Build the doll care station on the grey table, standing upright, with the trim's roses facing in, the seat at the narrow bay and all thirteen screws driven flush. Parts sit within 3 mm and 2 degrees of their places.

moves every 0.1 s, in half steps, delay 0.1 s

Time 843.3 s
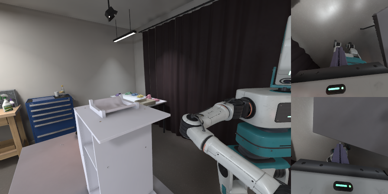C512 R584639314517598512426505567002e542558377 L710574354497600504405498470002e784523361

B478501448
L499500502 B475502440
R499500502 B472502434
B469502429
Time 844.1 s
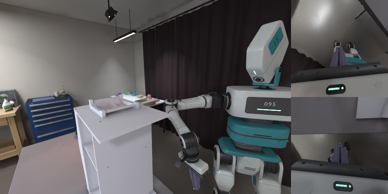C512 R553639381520598504458505591002e540558458 L685574368499600504400498509002e755523345

B470503428
B471502433
B474502438
B477501446
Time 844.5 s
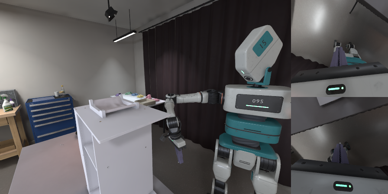C512 R549639421520598499478505598002e552558498 L675574380500600505405498531002e738523343

B481501455
B485500465
R500500498 B490500475
R500500496 L500500498 B495500486
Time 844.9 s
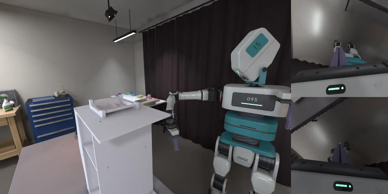C512 R550639443520598497490505599002e560558515 L670574387500600504409498542002e730523342

hold
hold
hold
hold
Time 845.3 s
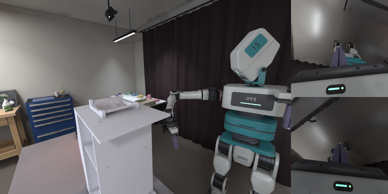C512 R550639447520598497493505600002e562558518 L669574388500600505410498544002e728523342

hold
L502500500
hold
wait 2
R478472506498498512500
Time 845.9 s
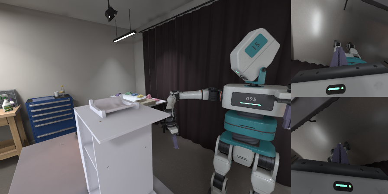C512 R550639447520598497493505600002e562558518 L669574388500600505410498544002e729523342

R454440513496498526500
R440414517494498534500
R430400517494496538500
R426390513496496538500
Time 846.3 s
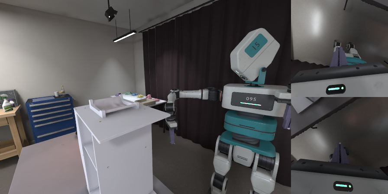C512 R542628449504600494490506599002e564554524 L669574388500600505410498544002e729523342

R428388509496496536500
R430388505496496534500
R430388501496496532500
R430386499496498532500e500476496
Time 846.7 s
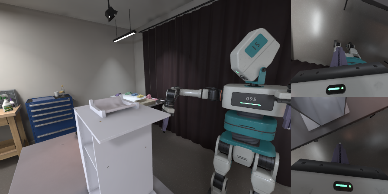C512 R526603451477597490485507599002e566550529 L669574388500600505410498544002e729523342

R430386497496498532500e498472490
R430388493496498532500
R428388491496498530500
R424390491496496530500
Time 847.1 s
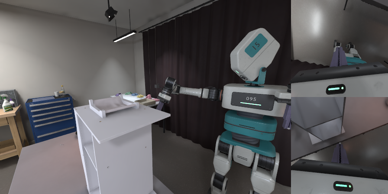C512 R508575451452587486482506598002e565543525 L669574388500600504410498544002e729523342

R420392491496496532500
R416394489494498532500
R412398487494498534500
R402406489494496536500e498476476
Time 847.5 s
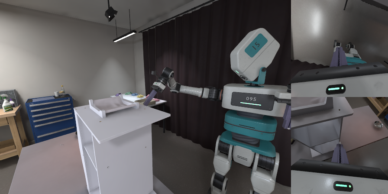C512 R491551448435574482478504597002e563538518 L669574388500600504410498544002e729523342

R396414489494496536500
R398428493494496536500
R404446495494498534500
R420464497496498530500
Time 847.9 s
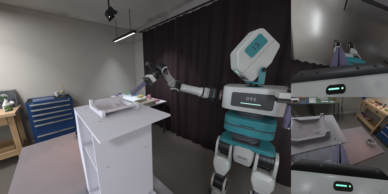C512 R469534446419554478475502597002e563535513 L669574388500600505410498544002e729523342

R442480499496498522500
R470492498498498512500
R490498500
hold
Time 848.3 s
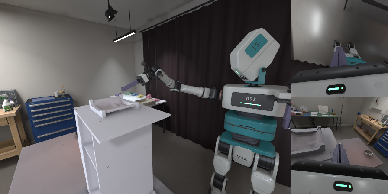C512 R458529446413543476473500596002e562536511 L669574388500600505410498544002e729523342

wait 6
R500500498
hold
hold
hold
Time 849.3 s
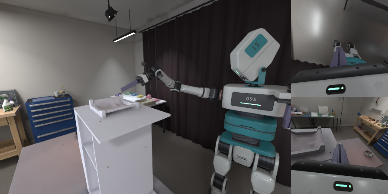C512 R458530446413543476474500596002e562536511 L669574388500600505410498544002e729523342

R504512480
R508524462
R508530456
R506528460
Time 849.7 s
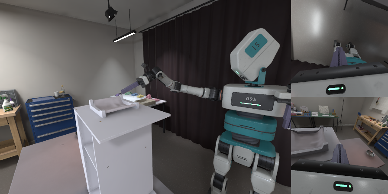C512 R459534440413543476474500596002e561537509 L669574388500600505410498544002e729523342

R506528472
R502524488
R500522498
R500518500
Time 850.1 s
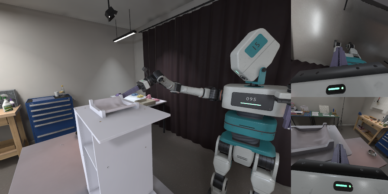C512 R460539436413543476474500596002e561539507 L669574388500600505410498544002e729523342

R500516500
R500516500
hold
hold
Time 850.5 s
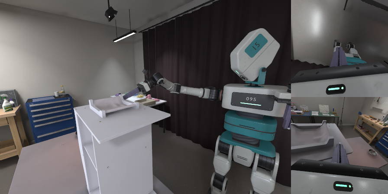C512 R460542436413542476474500596002e561540509 L669574388500600505410498544002e729523342

hold
R500504498500500500516
hold
hold
hold
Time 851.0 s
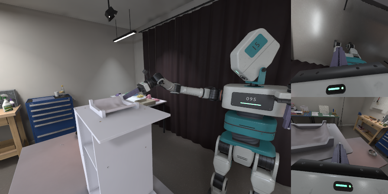C512 R460542436412542476474500597005e561540509 L669574388500600505410498544002e729523342

hold
hold
hold
hold
R514490506 L464486484494510510500
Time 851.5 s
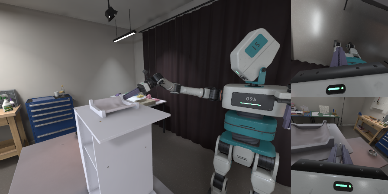C512 R460542436412542476474500596018e561540509 L669574388500600505410498544002e729523342

R532474512 L426470469490522522500
R548462517 L396458457484530530500
R562462517498500498500 L379450451480534534500
R578464519498496496500 L373446449480536538500e470494502
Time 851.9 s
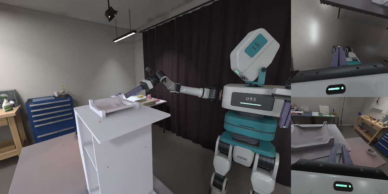C512 R467537438413542476473500596018e562540513 L655569382487599499418490557002e724522343

R592468519496492492500 L371444447480538540500e476500500
R604472513492488490500 L371442447480538540500e476508498
R608478503490484488500 L371442449478538540500e472512498
R608484489488480484500 L371442451478536540500e470514498
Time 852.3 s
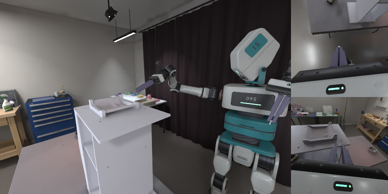C512 R486530441416545470468505595018e564539523 L628557371459591493442480579002e717522343

R610490477484474480500 L373442451480536540500
R610498463480470476500 L373440451480538540500
R607504449478466474500e510506524 L373440453480538540500
R599512437476464472500e508508520 L373440453480536540500
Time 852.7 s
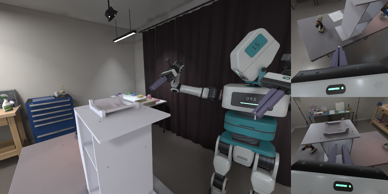C512 R510528437429550450454521586018e567540530 L600544361434575496472480594002e709526342

R593516431476462472500e506510516 L375440455480536540500
R579518431478466476500 L384442457480534538500
R563518437480470478500 L398448463482530534500
R547514449484476482500 L420460471486522526500
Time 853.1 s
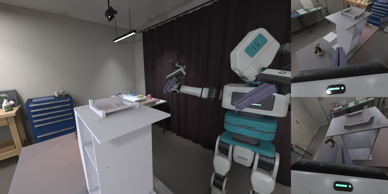C512 R530531423455550426440544567018e569542533 L574531351417555508504491600002e695532345

R532510464490484488500 L442470479490516520500
R518506480494490494500 L468482490494508512500
L490494496
L500498500500500502500
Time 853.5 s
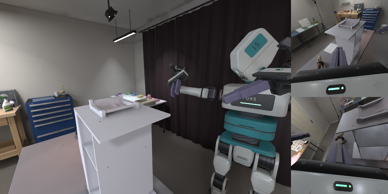C512 R538533415470547417437555554018e568544533 L561525347411543516518500598002e684533350

hold
B501500499
B506500491
B516500477
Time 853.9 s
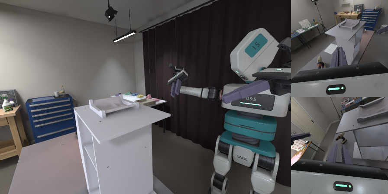C512 R538533415470547417437555554018e568544533 L560525347411542516518500598002e683534349

R496502500 L496502500 B527499461
R494504500 L492504500 B537498447
B544497438
R498502502 B547497433
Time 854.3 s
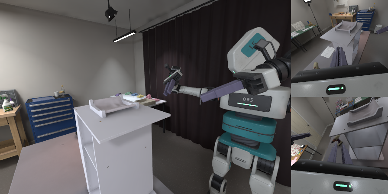C512 R526533425461547421443555561018e569544538 L541525354413542526528500596002e664534344

L498500502 B547497432
R500500502500502500500 B544498436
B538498445
R502498499500500500500 L502498499 B530499457
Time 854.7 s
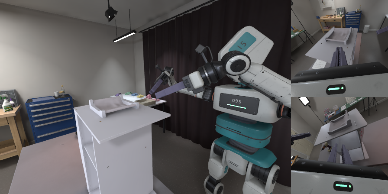C512 R505534445446547430457555571018e571544548 L505525373420543543547500588002e624534338

L504498499 B519499472
R503498497 L506498498 B508500488
L507496495
hold
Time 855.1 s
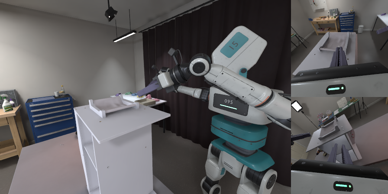C512 R497534456440547436463556575018e572544552 L491525384425543550555500583002e606534338

hold
hold
L498502501
hold
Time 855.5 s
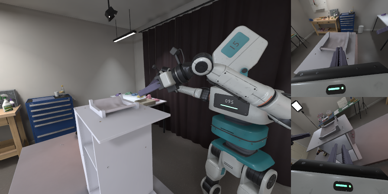C512 R498534456440547436463555575018e572544552 L492525384424542550555500584002e607534338

hold
hold
L504506494
L508512488500498500500
L501522488
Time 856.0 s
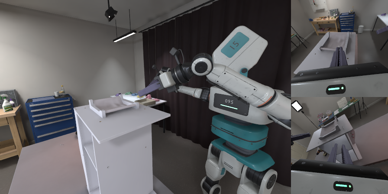C512 R498534456439547436463555575018e572544552 L492525383424542550555500584002e607534337

L493526499
L492520501
hold
hold
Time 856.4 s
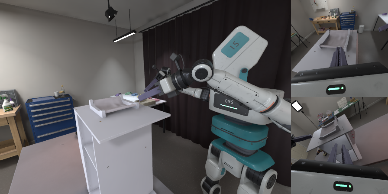C512 R498534456439547436463555575018e572544552 L491530382424542549554500584002e607537335

hold
hold
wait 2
L510510517
L520524535
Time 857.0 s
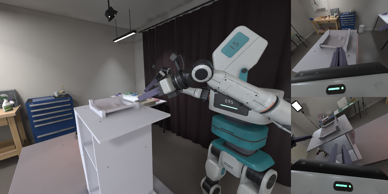C512 R498533456439547436463555575018e572544552 L492530382424542549554500584002e608537334

L521530539
L520528535
L515528524
L507524512
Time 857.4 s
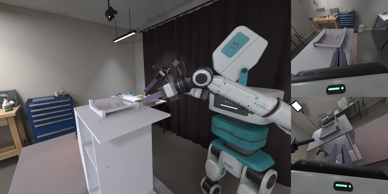C512 R498533456439547436463555575018e572544552 L496535390424542549554500584002e610540331

L502520504
L500520500
L499518498
L500514500
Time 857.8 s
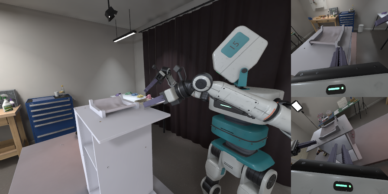C512 R498533456439547436463555575018e572544552 L497540391424542549554500584002e610542330

hold
hold
L500502500
hold
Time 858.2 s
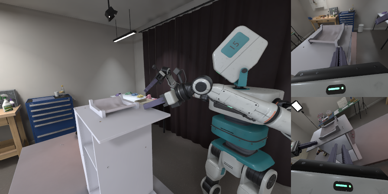C512 R498533456439547436463555575018e572544552 L497542391424542549554500584003e611543329

hold
L500502500499500498515
hold
hold
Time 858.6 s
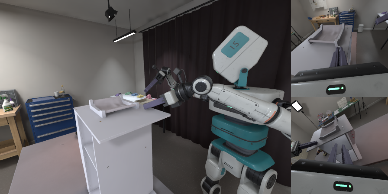C512 R498533456439547436463555575018e572544552 L497542391424543549554500584003e611543330

hold
hold
hold
hold
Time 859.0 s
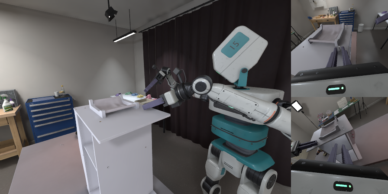C512 R498533456439547436463555575018e572544552 L497542391424543549554500584018e611543330

hold
L519482489
L543464479
L576462473
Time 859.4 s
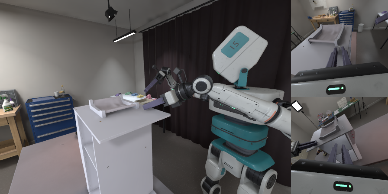C512 R497534456440547436463555575018e572544552 L499540390424543549554500584018e614542327

L601474477499498498500
L620486480498498495500
L631496484493496490500
L633508485488494483500
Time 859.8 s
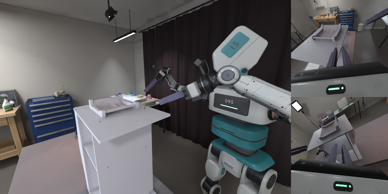C512 R498533455440547435463555575018e572544552 L522535385424545547553500585018e630540314

L631520484485492476500
L612538481478486464500
L584552478471480454500
L536558482467478451500e462436539
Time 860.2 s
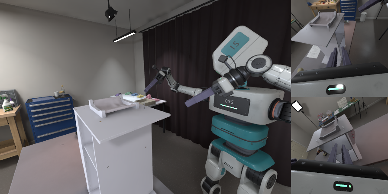C512 R498533455439547436463555575018e572544552 L548540381432565532544502590018e639532312

L495558485469480455500
L475548489475484463500
L474534492482490475500
L485516496490494487500
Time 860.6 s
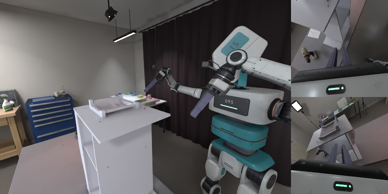C512 R498534456439547436463555575018e572544552 L548551378450586511534508594018e629524321

hold
L500500500
hold
hold
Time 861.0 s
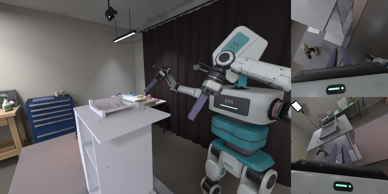C512 R498533456439547436463555575018e572544552 L546553377455589505532511594018e625522324

B501500495
B502500487
B504500478
R499500503 L499502503 B505500469
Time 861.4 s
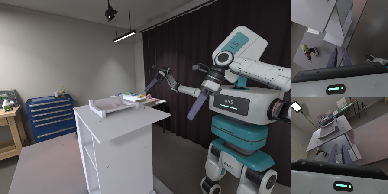C512 R498533458438547437465555575018e574544553 L545553379455589506534511593018e623522325

B507500460
L499500503 B509499452
R501500502 B510499445
R499502503 B511499438
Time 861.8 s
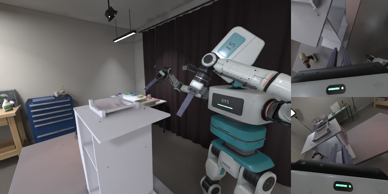C512 R498533476431547444474555579018e584544561 L536553391456589511545511589018e606522328

B512500433
B512500428
R500500500 L498500501 B513499425
B514499422
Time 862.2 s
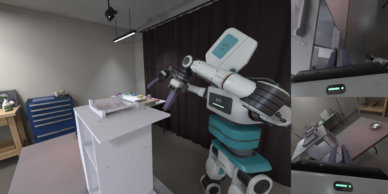C512 R503534505422547459490555583018e606544571 L523553415460589520562511578018e579522339

B514499420
B514499419
B514499420
B514499422
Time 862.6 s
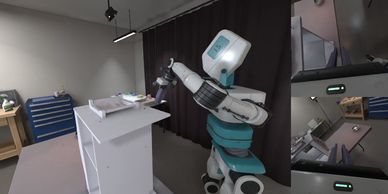C512 R520533543413547482513555582018e640544578 L514553451467589530581511558018e545522365

B513499425
B512499429
B512499433
B511499439
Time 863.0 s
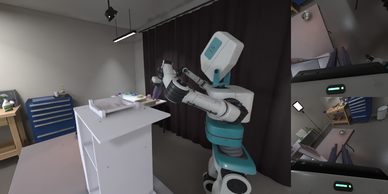C512 R541533569412547502531555577018e665544577 L515553481474589537592511538018e525522390

B510499445
L499500498 B508500452
B507500460
R498500498 B505500469
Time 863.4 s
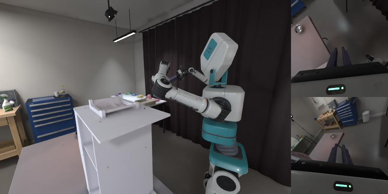C512 R557534584413547515542556572018e679544574 L518553500480589540596511525018e517522405

B504500478
R498500498 L500500498 B502500488
R496500498 B502500496
B504500499
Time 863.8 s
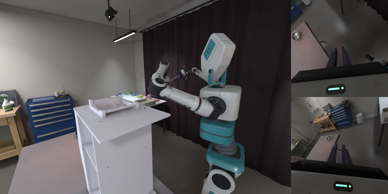C512 R566534590414547521547555568018e686544572 L521553509483589542598511518018e513522415

B509500499
B515500499
B521500498
B527500497
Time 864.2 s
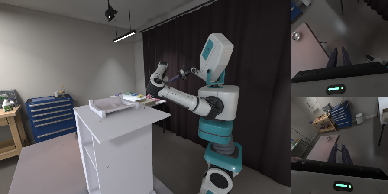C512 R563533592414547522547555568018e683544574 L519553511483589542598511517018e510522417

B532500497
R500500502 B537500497
B542500496
B547500495
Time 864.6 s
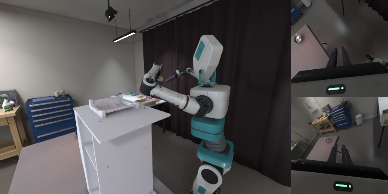C512 R554533601414547522548555568018e674544581 L508553520483589542598511516018e499522426

B552499495
B555499494
B559500494
B562500494
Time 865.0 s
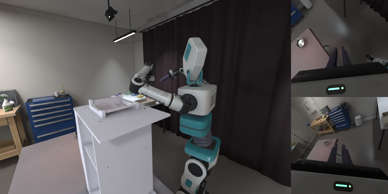C512 R537533618415547524549555567018e654544598 L490553539484589542598511515018e476522447

B565500494
B567499493
B569499493
B571500493
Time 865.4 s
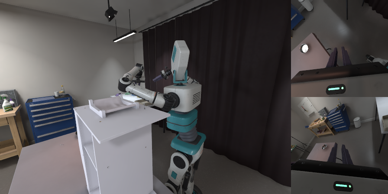C512 R520533635415547525551555566018e639544611 L471553556485589542599511513018e459522463

B572500493
B573500493
B573499493
B573499493
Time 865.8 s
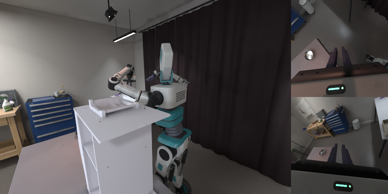C512 R499533657416547527552555565018e617544631 L449553579486589543599511511018e434522486

B572499493
B570500493
B568500493
B567500494
